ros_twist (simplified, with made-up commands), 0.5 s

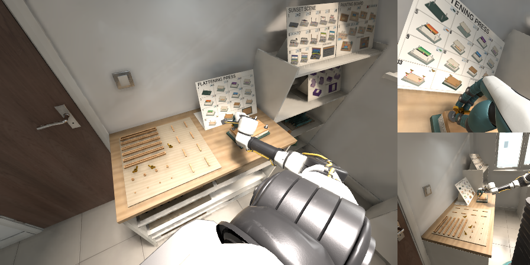R 412 -633 92, 25 -18 -95, 63 -71 30, 7, tips 14 35 125, 24 56 126, 6 57 125, -10 43 56, -22 42 51. Base. Head -40 46. Camera 54 -58 707, 53 -44 -72, -64 -77 0

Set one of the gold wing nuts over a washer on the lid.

twist: {linear: {x: 0.006, y: -0.008, z: -0.008}, angular: {x: 0.27, y: 0.23, z: 0.00}}
gripper: {position: 0.000}
thumb: {thumb_x: 0.000, thumb_y: 0.000, thumb_z: 0.000}
index: {index_x: -0.001, index_y: -0.005, index_z: -0.002}
middle: {middle_x: 0.000, middle_y: 0.000, middle_z: 0.000}
ring: {ring_x: 0.000, ring_y: 0.000, ring_z: 0.000}
little: {little_x: 0.000, little_y: 0.000, little_z: 0.000}
cmd_vel: {linear: {x: 0.000, y: 0.000}, angular: {z: 0.000}}
head: {pan: 0.00, tilt: 0.00}
